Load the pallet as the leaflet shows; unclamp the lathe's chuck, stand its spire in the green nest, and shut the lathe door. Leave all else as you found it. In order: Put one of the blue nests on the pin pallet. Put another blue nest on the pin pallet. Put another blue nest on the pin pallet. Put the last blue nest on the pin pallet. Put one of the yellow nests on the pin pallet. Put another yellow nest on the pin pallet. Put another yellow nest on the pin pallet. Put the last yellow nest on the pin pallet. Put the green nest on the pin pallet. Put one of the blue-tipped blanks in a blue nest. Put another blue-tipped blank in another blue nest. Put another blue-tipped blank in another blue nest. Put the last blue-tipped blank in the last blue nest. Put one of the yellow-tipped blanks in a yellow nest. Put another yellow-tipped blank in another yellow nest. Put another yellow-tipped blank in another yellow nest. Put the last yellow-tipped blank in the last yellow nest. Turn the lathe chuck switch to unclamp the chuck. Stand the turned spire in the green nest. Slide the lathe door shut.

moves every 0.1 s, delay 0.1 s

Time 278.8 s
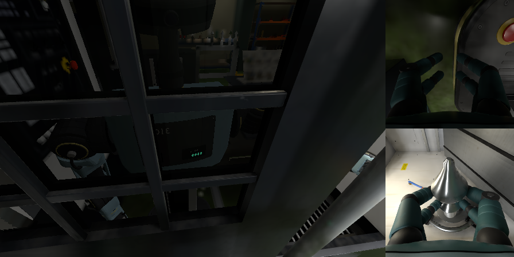C534 R593586383441501580501600499014t518485629i519515629m481525630r481476629e621565265 L443751237500600500600500500022t518519631i519481631m481481631r481519631e432622226 E500534

B461496500
B454495500
B448495499
B442494499
B437493499
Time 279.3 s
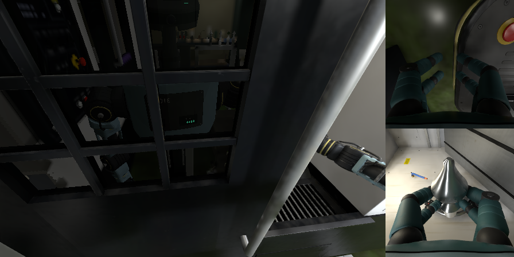C534 R593586383441501580500600500014t518485629i519515629m481525630r481477629e621565265 L443751238500600500600500500022t518519631i519481631m481481631r481519631e432622226 E500534

B433493500
B430493500
R499498499500500501500 B428493500
B426492499
R499498499 B425492499
